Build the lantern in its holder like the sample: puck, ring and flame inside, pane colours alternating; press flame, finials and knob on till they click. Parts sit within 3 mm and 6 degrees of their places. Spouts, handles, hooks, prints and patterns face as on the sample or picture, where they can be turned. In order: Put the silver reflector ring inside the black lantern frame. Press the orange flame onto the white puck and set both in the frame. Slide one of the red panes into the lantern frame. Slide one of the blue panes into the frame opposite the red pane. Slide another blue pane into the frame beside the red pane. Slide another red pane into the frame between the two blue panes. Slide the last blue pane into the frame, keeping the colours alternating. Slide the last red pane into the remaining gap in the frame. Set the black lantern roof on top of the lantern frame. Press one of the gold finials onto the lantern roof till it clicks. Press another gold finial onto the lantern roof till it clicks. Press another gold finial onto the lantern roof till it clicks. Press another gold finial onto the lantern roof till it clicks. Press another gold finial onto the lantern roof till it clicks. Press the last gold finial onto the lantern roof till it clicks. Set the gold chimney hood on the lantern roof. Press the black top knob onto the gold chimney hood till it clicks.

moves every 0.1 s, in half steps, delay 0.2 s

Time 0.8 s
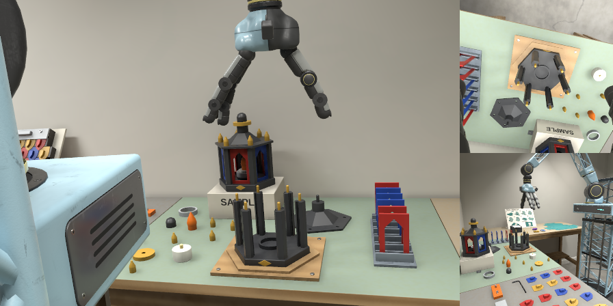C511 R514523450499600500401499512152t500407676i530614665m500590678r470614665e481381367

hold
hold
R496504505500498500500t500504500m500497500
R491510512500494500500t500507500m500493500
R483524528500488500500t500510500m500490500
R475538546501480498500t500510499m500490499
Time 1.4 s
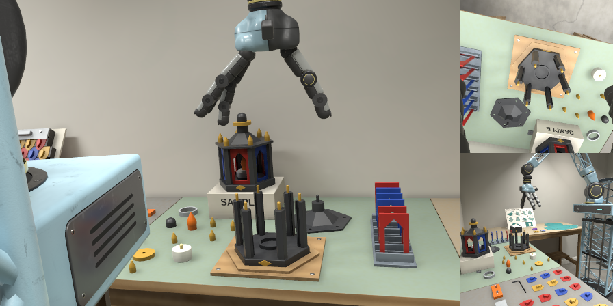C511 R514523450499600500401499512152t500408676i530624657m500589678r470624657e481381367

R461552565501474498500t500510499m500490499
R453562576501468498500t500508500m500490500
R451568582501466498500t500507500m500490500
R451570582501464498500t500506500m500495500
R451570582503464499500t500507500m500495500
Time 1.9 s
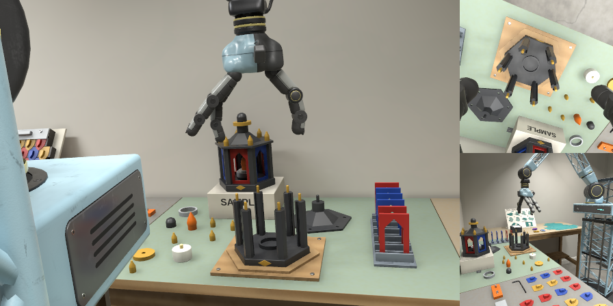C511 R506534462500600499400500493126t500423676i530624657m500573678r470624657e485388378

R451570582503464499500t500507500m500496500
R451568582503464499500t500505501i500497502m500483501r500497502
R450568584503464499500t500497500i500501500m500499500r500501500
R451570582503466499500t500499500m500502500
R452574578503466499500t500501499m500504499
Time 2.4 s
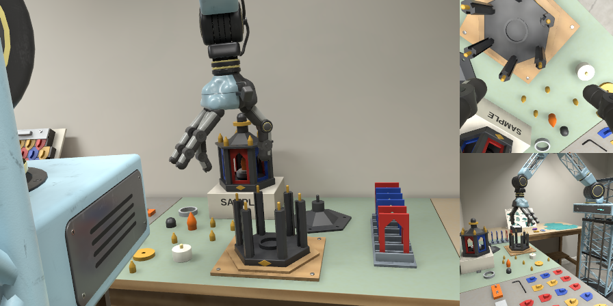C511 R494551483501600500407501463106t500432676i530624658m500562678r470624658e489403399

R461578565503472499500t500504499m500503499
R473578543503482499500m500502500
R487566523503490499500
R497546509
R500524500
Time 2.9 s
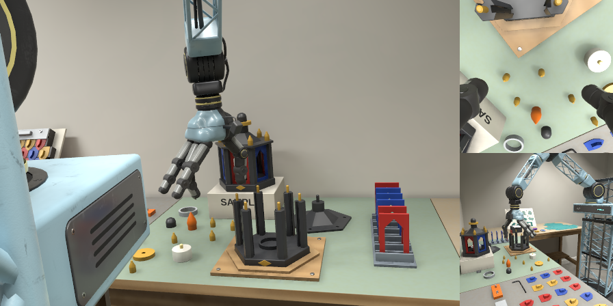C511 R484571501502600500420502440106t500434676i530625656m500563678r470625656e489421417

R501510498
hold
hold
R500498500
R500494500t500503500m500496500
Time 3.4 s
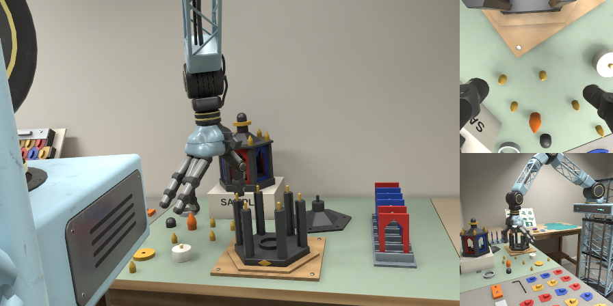C511 R483577502502600501421502439107t500434676i530625656m500564678r470625656e488426420

R500492500t500507500m500493500
R495486502t500510500m500490500
R490484505t500510500m500489500
R478490513m500489500
R468500518t500506500m500489500
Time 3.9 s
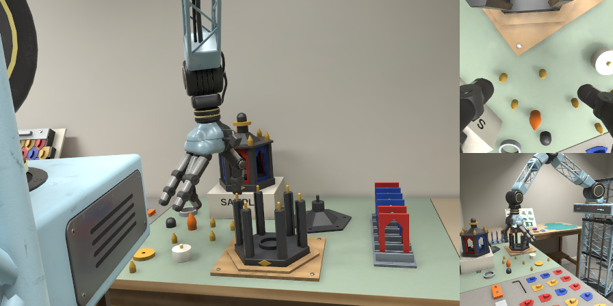C511 R482575502502600501421502439092t500441676i530625656m500556678r470625656e488425419

R457510525t500506500m500489500
R451512529t500507500m500488500
R448514530t500509500m500488500
R446514531t500510500m500488500
R448516532t500512500m500488500
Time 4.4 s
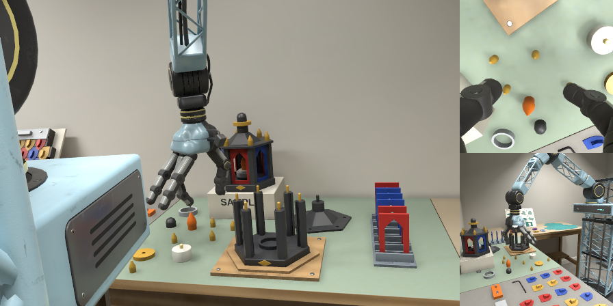C511 R473576508502600501421502439066t500450676i530625656m500539678r470625656e483427423

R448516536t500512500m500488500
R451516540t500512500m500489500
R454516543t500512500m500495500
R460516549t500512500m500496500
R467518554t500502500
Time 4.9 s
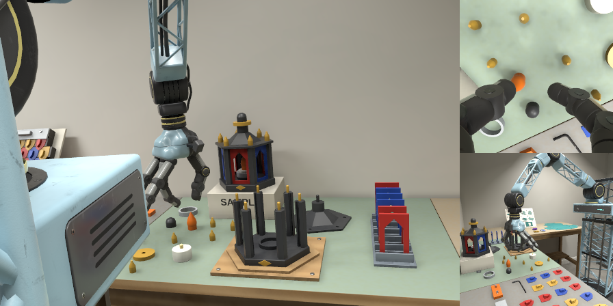C511 R460580517502600501421502439032t500466676i530625656m500522678r470625656e476434430

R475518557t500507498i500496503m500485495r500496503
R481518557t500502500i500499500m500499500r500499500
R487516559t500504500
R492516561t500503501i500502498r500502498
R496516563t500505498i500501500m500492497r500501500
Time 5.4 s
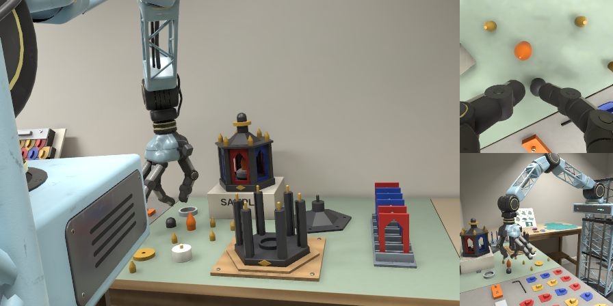C511 R453585531502600501421502439016t500475675i530623658m500514677r470623658e470446437

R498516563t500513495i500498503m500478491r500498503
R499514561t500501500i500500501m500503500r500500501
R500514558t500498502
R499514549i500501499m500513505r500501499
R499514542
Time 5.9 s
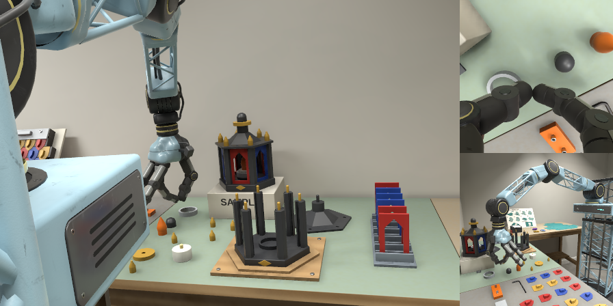C511 R452588546502600501421502439004t500482674i530624658m500510675r470624658e465463444

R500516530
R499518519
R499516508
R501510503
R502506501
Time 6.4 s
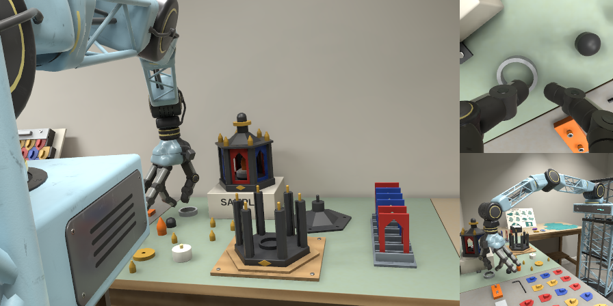C511 R452593555502600501421502439016t500479676i530623658m500519678r470623658e460479447

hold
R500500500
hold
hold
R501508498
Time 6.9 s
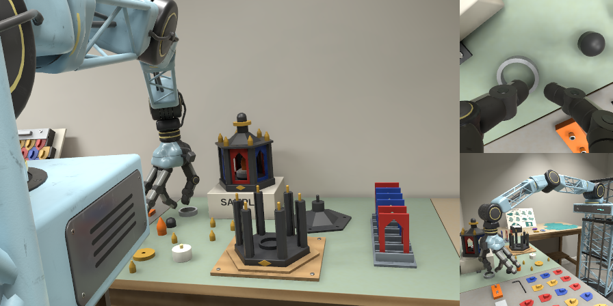C511 R452594555502600501421502439016t500479676i530623658m500519678r470623658e460480447

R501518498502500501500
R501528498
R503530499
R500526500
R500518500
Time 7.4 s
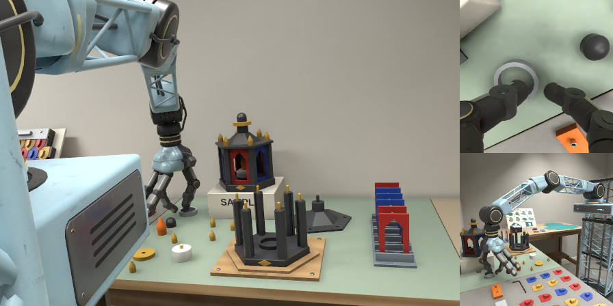C511 R452598555502600502421503439016t500479676i530623658m500519678r470623658e460481447

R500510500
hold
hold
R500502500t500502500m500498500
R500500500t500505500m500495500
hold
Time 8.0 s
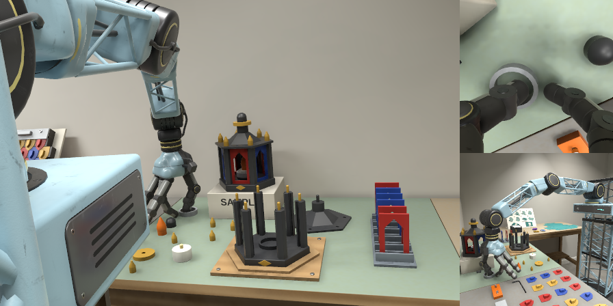C511 R452601555502600502421503439016t500479676i530623658m500518678r470623658e460485448

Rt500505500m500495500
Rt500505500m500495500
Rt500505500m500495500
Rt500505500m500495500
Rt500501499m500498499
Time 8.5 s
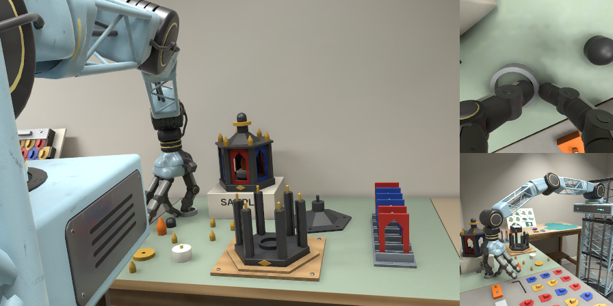C511 R452601555502600502421503439003t500486676i530623658m500512678r470623658e460484448

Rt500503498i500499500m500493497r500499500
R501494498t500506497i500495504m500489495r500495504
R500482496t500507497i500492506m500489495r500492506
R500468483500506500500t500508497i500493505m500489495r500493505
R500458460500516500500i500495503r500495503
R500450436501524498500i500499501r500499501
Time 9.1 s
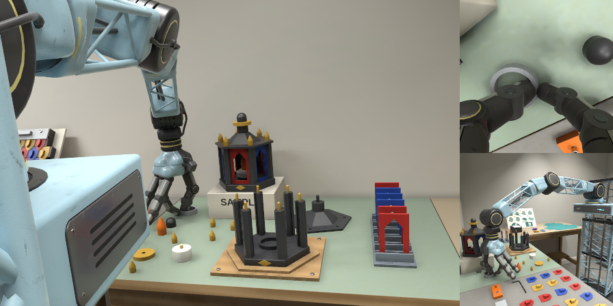C511 R452599554502600502421503439000t500487676i530615665m500510678r470615665e460482448

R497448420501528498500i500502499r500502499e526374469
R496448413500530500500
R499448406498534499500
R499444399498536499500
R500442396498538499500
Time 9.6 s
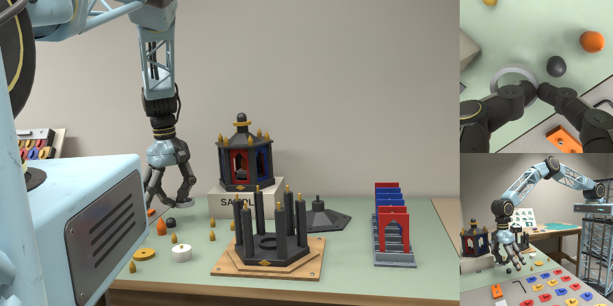C511 R452588539504600503411505455000t500487676i530608670m500510678r470608670e465455441

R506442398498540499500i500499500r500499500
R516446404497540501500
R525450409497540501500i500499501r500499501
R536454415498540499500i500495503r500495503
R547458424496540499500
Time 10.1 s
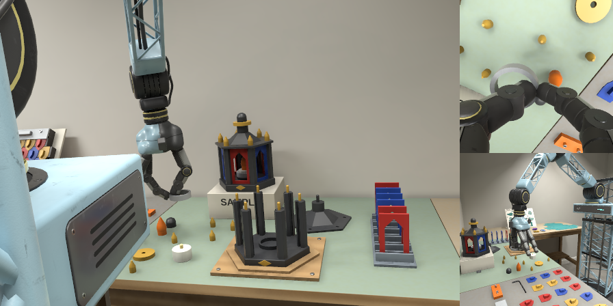C511 R453574513505600502401505487000t500487676i530607670m500510678r470607670e464426428

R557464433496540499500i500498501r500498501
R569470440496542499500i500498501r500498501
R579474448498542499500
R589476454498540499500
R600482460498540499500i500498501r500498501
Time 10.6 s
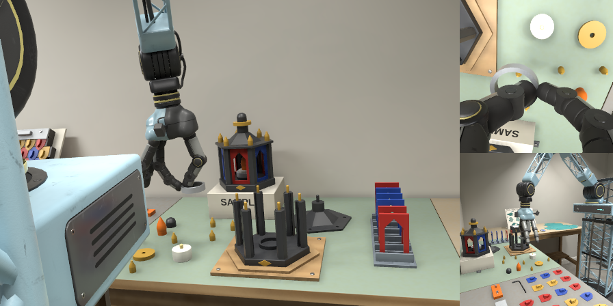C511 R466564494506600499403506523000t500487676i530603673m500510678r470603673e465410416

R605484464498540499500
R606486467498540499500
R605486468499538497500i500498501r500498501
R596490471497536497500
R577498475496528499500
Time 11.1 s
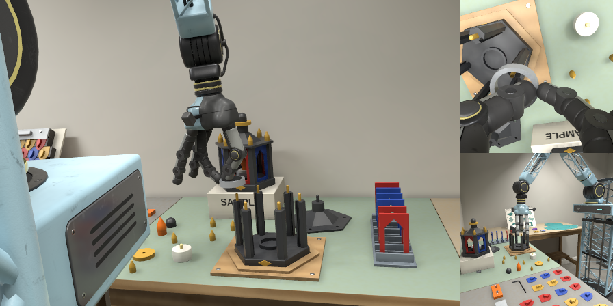C511 R490559484506600496417507555000t500487676i530601674m500510678r470601674e473405409

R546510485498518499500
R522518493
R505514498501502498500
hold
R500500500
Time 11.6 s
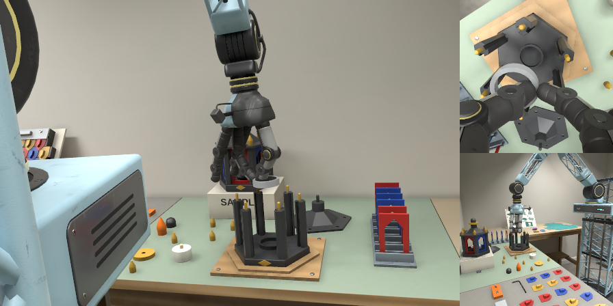C511 R506560479506600494431509572000t500487676i530600675m500510678r470600675e479406408

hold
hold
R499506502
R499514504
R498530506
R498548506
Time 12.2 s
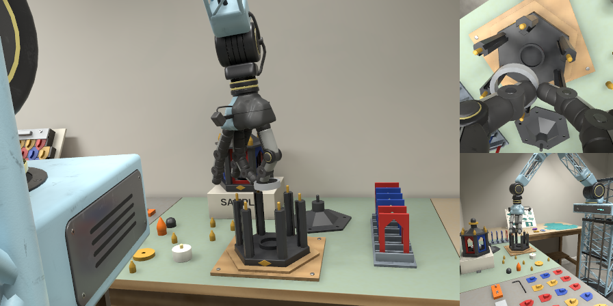C511 R507561479506600494431509572000t500487676i530600675m500510678r470600675e479407408

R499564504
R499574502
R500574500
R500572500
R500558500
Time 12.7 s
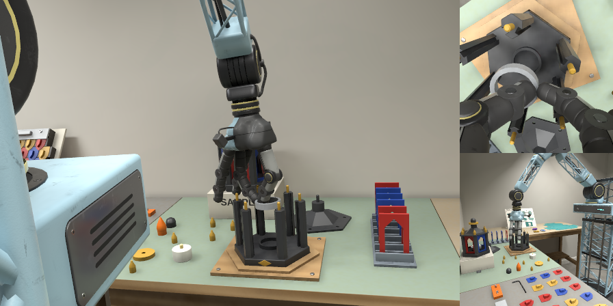C511 R506574480506600494431509572000t500487676i530600675m500510678r470600675e481415415

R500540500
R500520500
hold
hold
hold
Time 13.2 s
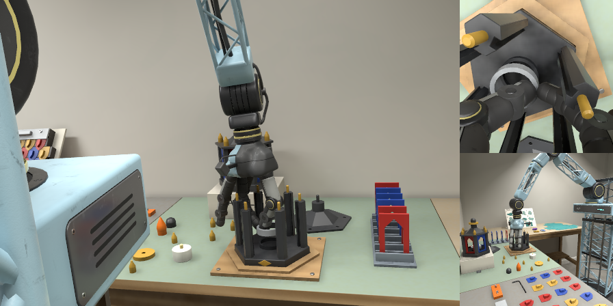C511 R506587480506600494431509572000t500487676i530600675m500510678r470600675e482423421

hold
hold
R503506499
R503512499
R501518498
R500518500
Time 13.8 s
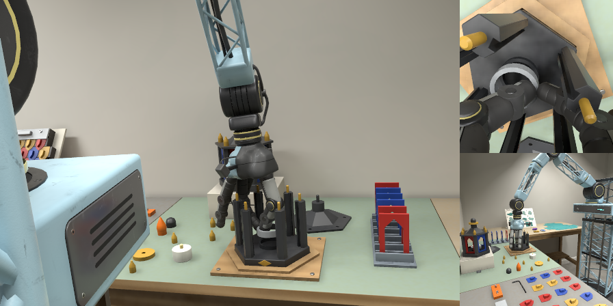C511 R507587480506600494431509572000t500487676i530600675m500510678r470600675e482423421

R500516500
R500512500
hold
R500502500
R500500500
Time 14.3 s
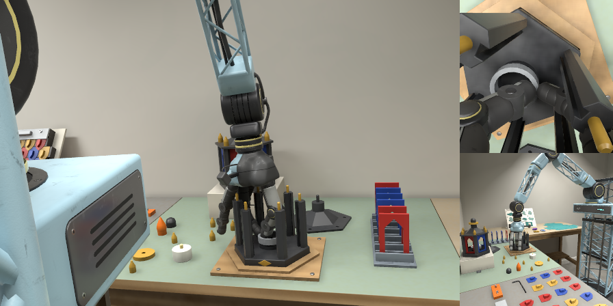C511 R507591480506600494431509572000t500487676i530600675m500510678r470600675e483426422

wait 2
R500500500499500502500t500504499i500499500m500495498
Rt500501500i500501500m500499500
Rt500499500i500501500m500501500
hold
Rt500499500i500499500m500501500
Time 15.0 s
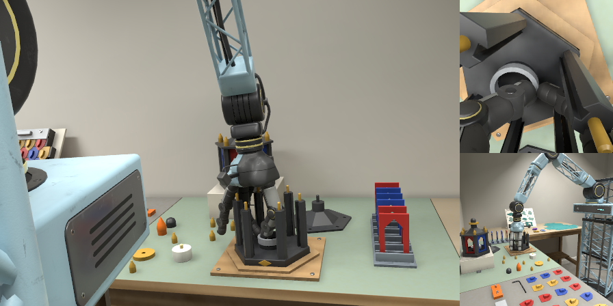C511 R507591480506600494431509572000t500487676i530600675m500511678r470600675e484426422

Rt500499500
Rt500495500m500504500
Rt500494499m500505499
Rt500496500i500506497m500504500r500506497
Rt500499500i500515491m500502500r500514491
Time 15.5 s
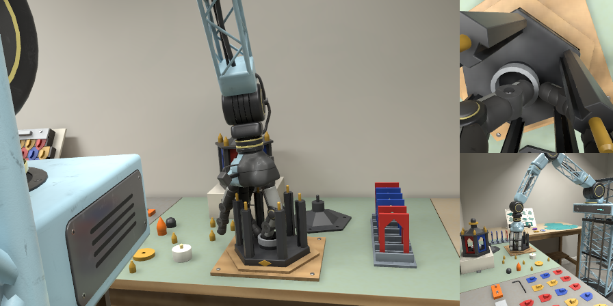C511 R507592480506600494431508572005t500485676i530599675m500513678r470600675e484426422

Ri500516490r500514491
Ri500513491r500513491
R500494500i500509493r500512490
R500484500i500506495r500509492
R500466500i500505495
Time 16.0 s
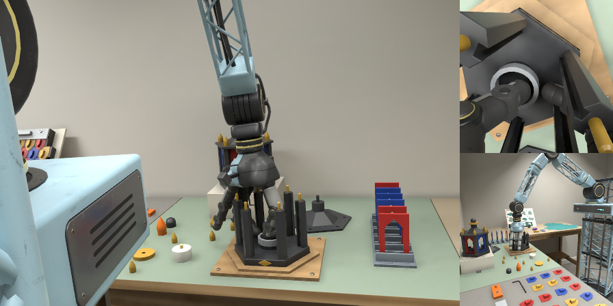C511 R507592480506600494431508572012t500481676i530616665m500516678r470615665e484426422

R499448497i500504496r500504497
R498434499i500504496
R500428500i500503497
R500428500
R500430500
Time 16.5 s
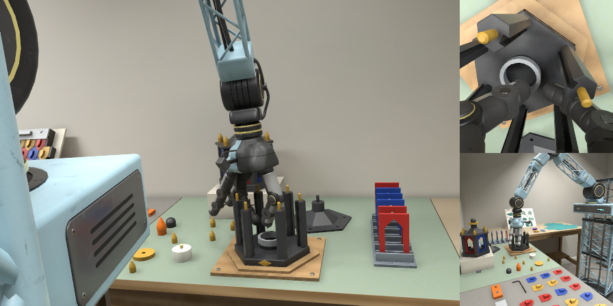C511 R506582480506600494431508572012t500481676i530620661m500516678r470625657e482420418

R497432503500500500500i500503497
R493432508502498501500i500506494
R476454523506492500500t500496500i500507494m500504500
R455492547515484501500t500493500m500507500
R434528569521478501500t500490500i500505496m500510500
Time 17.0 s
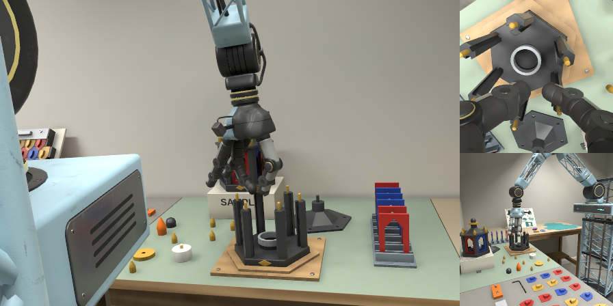C511 R506564480506600495430508571012t500481676i530618663m500516678r470625657e480409410

R425540577522476504500t500490500i500503497m500510500
R425540577524474505500i500501499
R427540576526474505500
R427542576525476507500
R427542576524478509500
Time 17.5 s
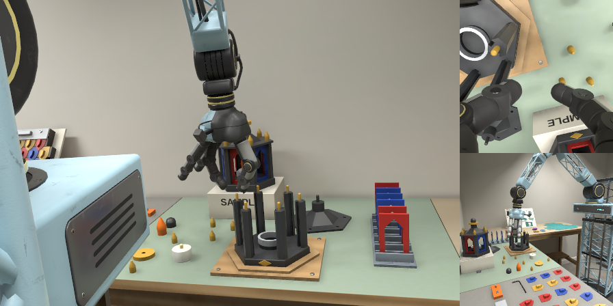C511 R491568496503599511419496558034t500470676i530624657m500528678r470625657e478412413

R427542577524476509500
R429540578524476509500
R433540571522480510500
R443538562520484509500
R460534545514488507500
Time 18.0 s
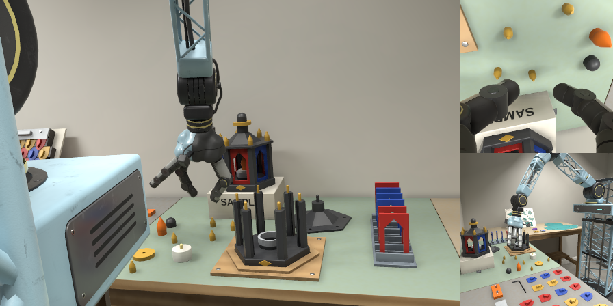C511 R472578516493595530409481538037t500469676i530625657m500529678r470625657e482424421

R478530524509492505500
R492522510
hold
R498502499
hold
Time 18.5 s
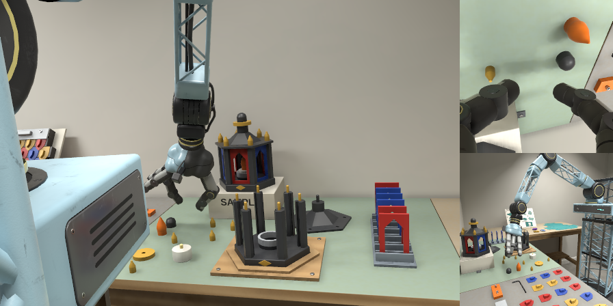C511 R463586526485591538408473527037t500469676i530625657m500529678r470625657e487435426

hold
R491500497
R475500493
R448500485
R427500479
